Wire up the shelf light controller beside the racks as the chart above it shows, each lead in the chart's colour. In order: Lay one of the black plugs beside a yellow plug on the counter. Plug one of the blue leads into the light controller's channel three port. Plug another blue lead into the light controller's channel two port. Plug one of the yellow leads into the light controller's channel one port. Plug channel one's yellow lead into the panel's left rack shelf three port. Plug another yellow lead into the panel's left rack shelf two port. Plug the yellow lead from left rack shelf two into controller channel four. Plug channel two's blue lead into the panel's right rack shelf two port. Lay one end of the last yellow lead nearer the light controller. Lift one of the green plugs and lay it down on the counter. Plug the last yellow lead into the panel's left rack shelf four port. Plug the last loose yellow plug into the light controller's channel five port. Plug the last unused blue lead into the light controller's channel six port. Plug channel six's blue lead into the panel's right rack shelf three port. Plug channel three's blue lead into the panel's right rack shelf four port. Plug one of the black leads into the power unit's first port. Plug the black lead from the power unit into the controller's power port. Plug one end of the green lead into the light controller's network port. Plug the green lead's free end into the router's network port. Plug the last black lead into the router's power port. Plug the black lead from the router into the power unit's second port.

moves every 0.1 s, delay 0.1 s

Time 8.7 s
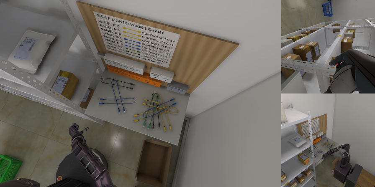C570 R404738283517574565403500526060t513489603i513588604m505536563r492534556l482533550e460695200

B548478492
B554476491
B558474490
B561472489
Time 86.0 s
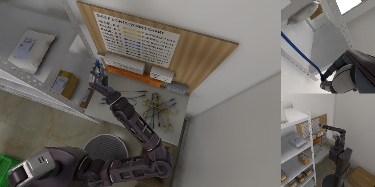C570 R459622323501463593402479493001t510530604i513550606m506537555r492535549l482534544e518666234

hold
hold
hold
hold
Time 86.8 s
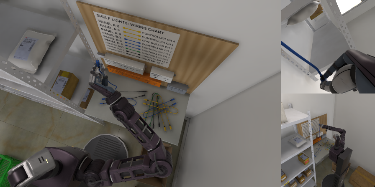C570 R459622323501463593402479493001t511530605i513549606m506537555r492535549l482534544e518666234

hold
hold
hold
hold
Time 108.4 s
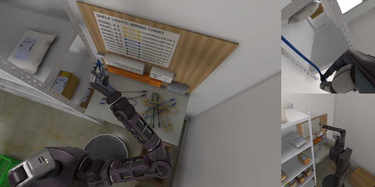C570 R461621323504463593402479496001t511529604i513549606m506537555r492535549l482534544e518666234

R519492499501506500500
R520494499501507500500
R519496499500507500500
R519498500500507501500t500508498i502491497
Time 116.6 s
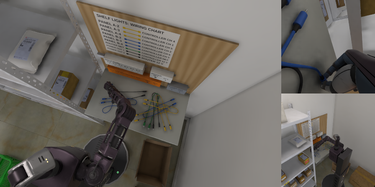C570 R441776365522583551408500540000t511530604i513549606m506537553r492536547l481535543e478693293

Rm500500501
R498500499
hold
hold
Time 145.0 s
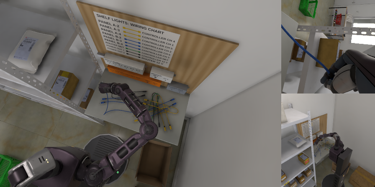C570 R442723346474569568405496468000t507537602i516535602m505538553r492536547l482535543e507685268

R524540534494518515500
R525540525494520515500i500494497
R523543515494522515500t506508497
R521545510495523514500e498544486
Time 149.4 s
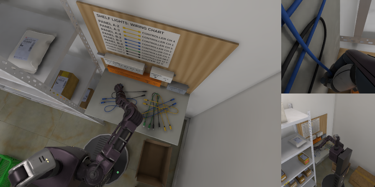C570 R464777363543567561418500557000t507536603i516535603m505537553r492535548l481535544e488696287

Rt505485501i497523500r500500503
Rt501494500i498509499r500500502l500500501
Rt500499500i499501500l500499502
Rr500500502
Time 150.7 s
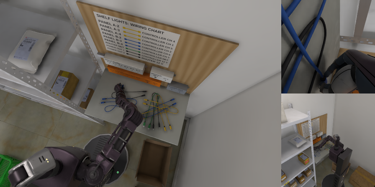C570 R464777363543567561418500557005t513526603i514552604m505536562r491534555l482533549e488696287

Rt500503500i500498500m500500498r500500499l500500499
R499496499t500500501m500500497r500500498l501500498
R499490499i499500500
R499484499500498500500i499500500m500500497r500500498l501500498
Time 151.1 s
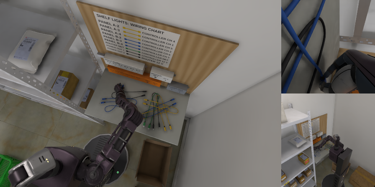C570 R464776363543567561418500557003t513528603i514550604m505536560r492534553l482533548e488695287

R498481497499495500500t500500501r500501498
R498479495499491501500t500497501i500503501m500500499
R499477495498487501500t499494501i499506501m500500505r500500503l500500503
R500481498498484501500m500500505r500499504
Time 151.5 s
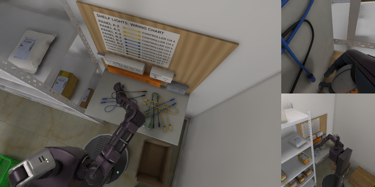C570 R463768362537568564413500550005t513527604i513552605m505536558r492535551l483533547e491689285

R501491500498485501500t500496500r500499503
Rl500500501
hold
R498499500
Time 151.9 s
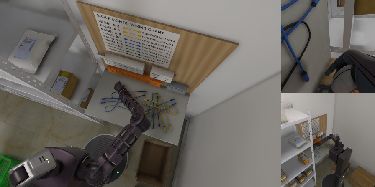C570 R463765362526570567407500536012t513522604i512556605m506536563r492533555l482533550e497691280

hold
R499499500500499500500
R500500501500496500500
R501503502499494501500
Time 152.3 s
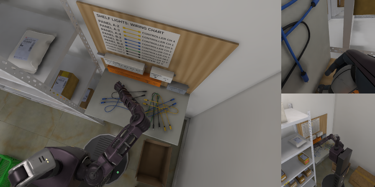C570 R463765362525570567406500535012t513522604i512556605m506536563r492533555l482533550e497691280

R502509502499492501500
R502513501499493500500
R501510500
R499503499500498500500
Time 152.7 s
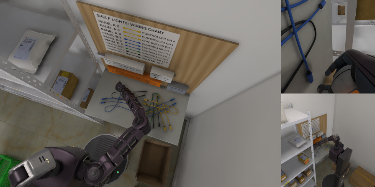C570 R464769363518571568403500526012t513522604i512556605m506536563r492533555l482533550e500701277

hold
hold
R499501499
R499508499501501504500
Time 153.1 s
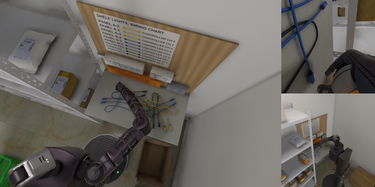C570 R464769363517571569403500525012t513522604i512556605m506536563r492533555l482533550e500703276

R499515498502501507500
R500517497
R501513498
R498510499
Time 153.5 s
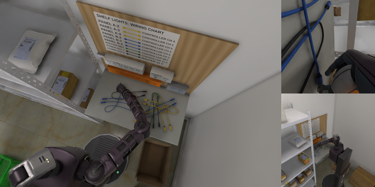C570 R464775363514571570404493525012t513522604i512556605m506536563r492533555l482533550e500712273

R498508499
R498505499
hold
hold
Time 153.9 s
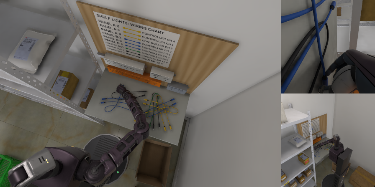C570 R464777362514570570403493525012t510522604i512556605m506536563r492533555l482533550e499716272

hold
Rt504500500
Rt503505500i500495500
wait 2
Rt503504500i501495500
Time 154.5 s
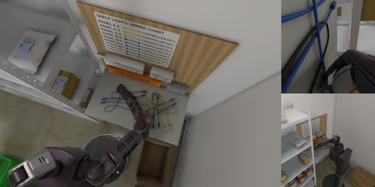C570 R464777362514570570404494525007t510525604i513553605m506536563r492533555l482533550e499716272

Rt503504500i501495500
Ri501495500
Rt502504500i501494500
R500502500t502501500i501496499
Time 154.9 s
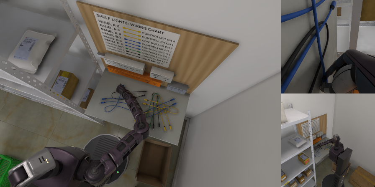C570 R464777363514570570403493525003t511527604i513550606m506536563r492533555l482533550e499716272

Rt502506498i501492497m500500499
Rt503511497i502488495m500500497r500500498l500500498
Rt503514495i503486494
R499500499t503513496m500500497r500500497l501500498
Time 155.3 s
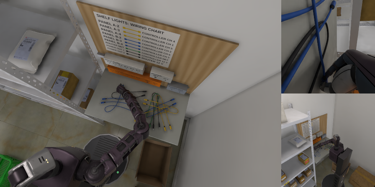C570 R464777363513570570404493525001t511528604i513548606m506537561r492533554l482533549e499716272

R499498499i502486495m500500497l501500498
Rr500500498
Rt502511497i501488496m500500497r500500498l500500498
Rt501507498i501492497r500500498l500500498
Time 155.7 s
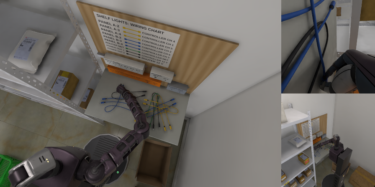C570 R464777363513570570404493525001t512529604i513548606m506537557r492533552l483533547e499715272

Rt501506499i501494498m500500497r500500498
Rm500501498r500501499l500501499
R499497500m500501499
R499495500
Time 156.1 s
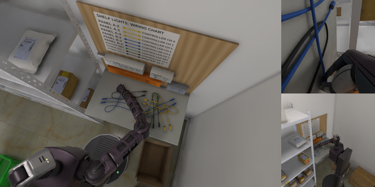C570 R464777363514570570404493525002t511528605i513548606m506537554r492534550l482534545e499715272

R498489499500501500500
R497480499499502499500
R494470499498502498500
R492462500498503498500t501508498i501493498m500500501r499501500
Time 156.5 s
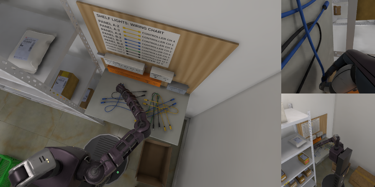C570 R464771363515571569404494527002t511528605i513548606m506538555r492534550l482534545e501710273

R492461505498504498500t502509497i502492497r499501499
R495464514497505497500t502510497i502490497m500500499l500501499
R498474520497504497500t502511496i502488496r500501498
R501486520498503498500t501509497i501490497m500500498
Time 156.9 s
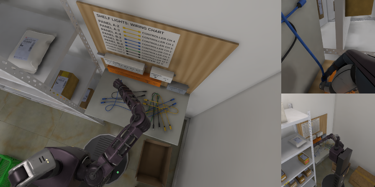C570 R462757366521572566405498532002t512528604i514548606m506538555r491535549l482535544e497689280

R503495514t501506498i500493497
Rm500500501
R500499501500500499500i501494498r500500501l500499501
hold
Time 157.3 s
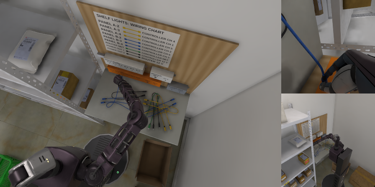C570 R463755371523573564406500534002t511528604i513548605m506538554r491536548l482535544e494687283

hold
R498499500
hold
R497500501503501499500
R497501502505501499500
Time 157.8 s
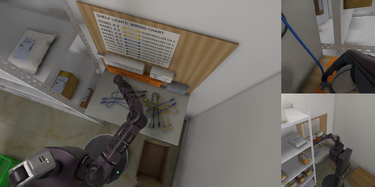C570 R463755371524573564406500534002t511528604i514548606m506538555r492536549l482534545e493687283

R497501502504501499500
R500501502502500499500
R500500502
R500500502
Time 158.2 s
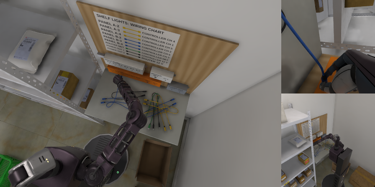C570 R463755372525569567406500535002t511528604i514548606m506538555r492536549l482534545e493687284

R500499502500499500500
R500499502
R500499503500498500500
R500499503500497500500
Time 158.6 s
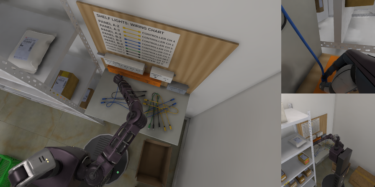C570 R463756373525569568406500534002t512528604i514548606m506538555r492536549l482534545e493689283

R501500503500496500500
R502500503501497500500t501508498i501492497
R501500503501498500500t500509498i501490497
Rt499510497i501489496m500500499r500500499l500501499
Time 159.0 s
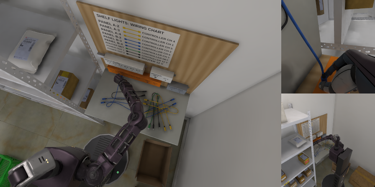C570 R463756374521570569405500530002t513528604i514548606m506538555r492536549l482534545e494694282

Rt499511496i501488495
Rt499513496i502486495m500500498
Rr500501499l500500499
R501499502t500519492i503481491
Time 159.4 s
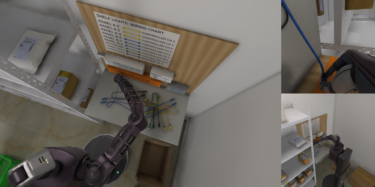C570 R463756374521569569404500529001t513528604i513548605m506538554r492535548l481535544e494695282

Rt500521491i504478489
R502499503t501522491i504477489
R501499504t501522491
R500499505500497500500
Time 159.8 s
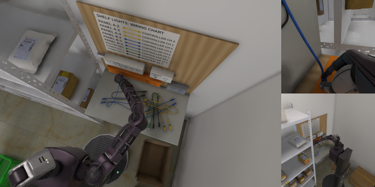C570 R464756375521569569404500529001t512529604i515547606m506538553r492536547l481535543e495695282

R501499507500494500500
R504500509500492499500
R506500510501492499500
R506500511501492500500
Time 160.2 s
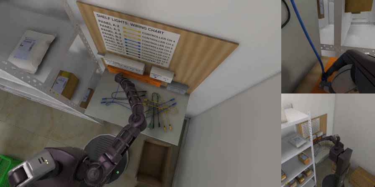C570 R464755376516570570403500522001t514529604i513547606m506538553r492536547l481535543e494700282

R505501511501494500500
R504500510501497500500t498521492
R504501509t500520492
R502501508500504500500
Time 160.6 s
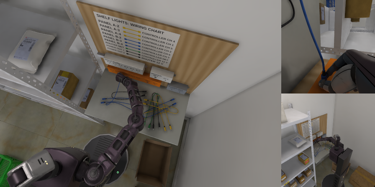C570 R465755377509570571401500513000t516531604i513548606m506538553r492536547l481535543e492705283

R499501504500511499500
R497500501501516499500
R495500499501516500500
R496500498501512501500
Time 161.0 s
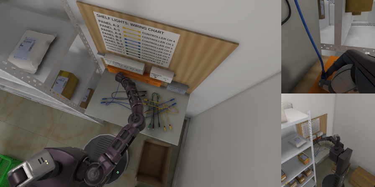C570 R465755377518569570403501525000t516530604i513548606m506538553r492536547l481535543e493700282

hold
R498500499500502500500t502522491i504478490
Rt502516494i503484493
Rt502510496i502490496r500500499
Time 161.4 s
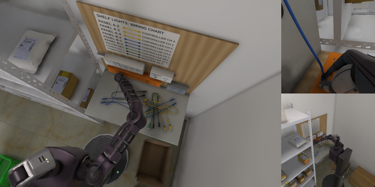C570 R464755377525569568406500535001t514529604i513548606m506538553r492536547l481535543e493693284

Rt502511496
R499499499
Rt501506499i500495499
Rt499500500i500499500r500500501
Rt500498500i500502500
Rt500496500i500504500
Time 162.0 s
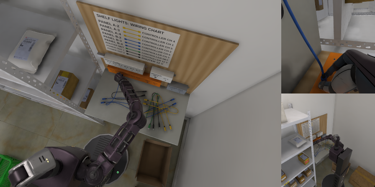C570 R464755376525569568406500535003t513528605i513549606m506538553r492536547l481535543e493693284

Rt500493500i499508499m500500502r500500501l500500501
Rm500497504r500498503l501498503
Rt499497500m500500504r500499503l500499503
Ri500501500m500500503r500498505l501498503
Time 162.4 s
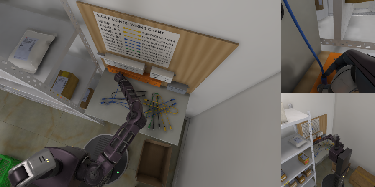C570 R464755376525569568406500535012t513521605i513557605m506536555r492535549l482534545e493693284

R498497498m499502504r500500503l501499504
R497492495t500501500r500500503
R497489492498501502500r500500502
R496489492495501505500m500500502l500500501
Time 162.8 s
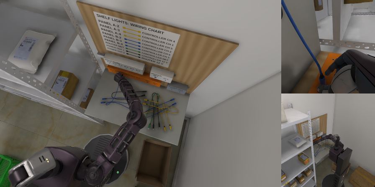C570 R464754375525569568406500535013t513522605i513557605m505538559r492535553l482532549e493691284

R493492490490503508500r500500501l500500501
R488494484484507511500r500500501
R482496477480510511500m500500501e492474504
R477499472478512510500e488470504
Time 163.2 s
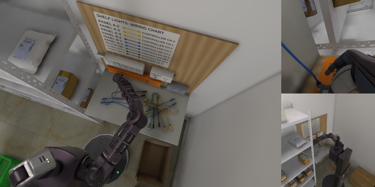C570 R461751370519582554409494542012t513522605i513557605m505537561r492534555l482532550e493685283

R474503468478514508500e482468506
R470506464478516506500m500499501e472464509
R472508466482515505500
R479507474487512503500e476478506
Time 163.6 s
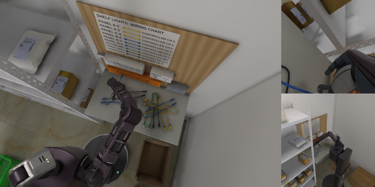C570 R450753356517595524420499560012t513522605i513557605m505537562r492534555l482532550e486672286

R485507481491510502500e485489504
R487506484493509501500e491494502
R486507484494509501500e494498502
R484508482494510501500e503505500
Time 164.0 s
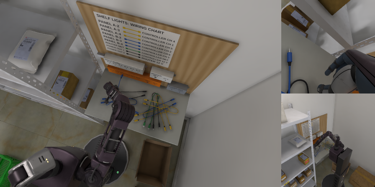C570 R444756348517598510429505570012t513522605i513557605m505536562r492534555l482532550e478665288

R479512476494515502500e520524498
R477516472494521504500e531542496
R479517474497525505500e528548496
R483517478499527506500
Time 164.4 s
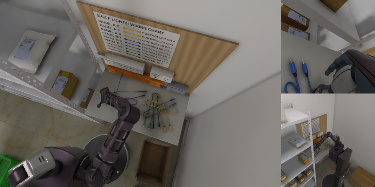C570 R436762339514599499446509584012t513522605i513557605m505536562r492534555l482532550e484673287

R487515484502527507500
R491514490503525508500
R496511494504520508500
R498507497503513505500
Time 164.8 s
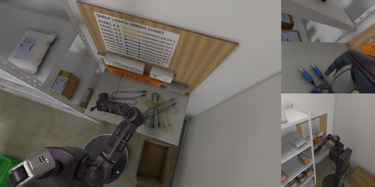C570 R431768333503600498478503597012t513522605i513557605m505536562r492534555l482532550e489689286

R499503498502507503500
hold
hold
hold
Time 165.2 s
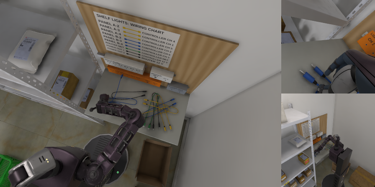C570 R431769333499600500487500599012t513522605i513557605m505536562r492534555l482532550e491695285

hold
hold
R499501500
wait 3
R494503497502500499500
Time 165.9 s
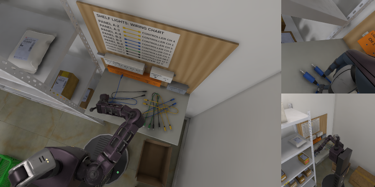C570 R431769333499600500487500599012t513522605i513557605m505536562r492534555l482532550e491695285

R489506496504500500500
R486509496505500500500
R489510497504500500500
R493511498
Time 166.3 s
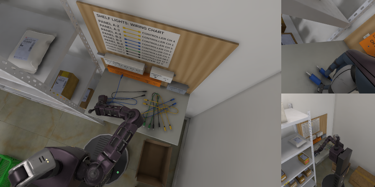C570 R428772332500600505487495599012t513522605i513557605m505536562r492534555l482532550e489699286

R496511499501500500500e496509501
R498510499e497505501
R499508499
R500505499
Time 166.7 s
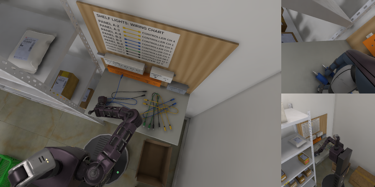C570 R427776332500600506487494599012t513522605i513557605m505536562r492534555l482532550e488702286

R500503499
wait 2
R499502500t500499500
R499501500t500504500i500495500
hold
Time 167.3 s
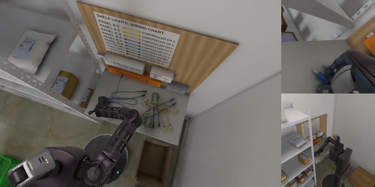C570 R427777331499600506487494599011t513523604i513557605m505536562r492534555l482532550e488703286

Ri500495500
Rt500504500i501494500
Rt500504500i501495500
Rt500504500i501494500
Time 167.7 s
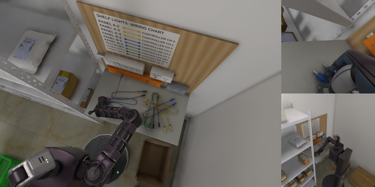C570 R427776331499600506487494599004t513526605i513550606m505536562r492534555l482532550e488703286

Rt500505500i500498500
R500501500t500505499i500495498
Rt501509497i502490496m500500498r500500498l500501498
Rt501513495i502485494m500500497l501500498
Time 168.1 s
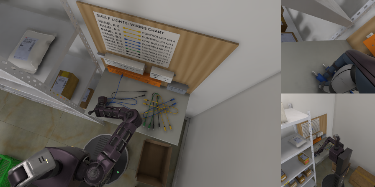C570 R427776331499600506487494599002t513528605i513548606m505536562r492534555l482532550e488703286

Ri502487495r500500498l501500498
R499500500t501514495i502486495m500500497r500500498l501500498
R499499500m500500497r500500498
Rr500500498l500500498
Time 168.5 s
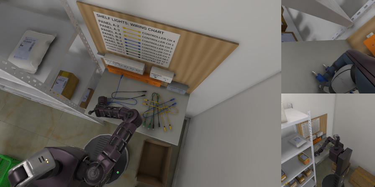C570 R427776332500600506487494599001t513528604i513547605m505536559r492534552l483533547e488703286

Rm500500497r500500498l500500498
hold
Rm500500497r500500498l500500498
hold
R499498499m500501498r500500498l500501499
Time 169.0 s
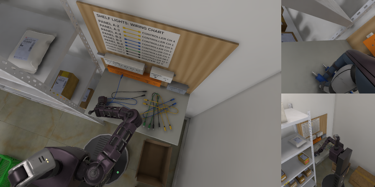C570 R427776332500600506487494599001t513528604i513547606m505537555r492534550l482533544e488703286

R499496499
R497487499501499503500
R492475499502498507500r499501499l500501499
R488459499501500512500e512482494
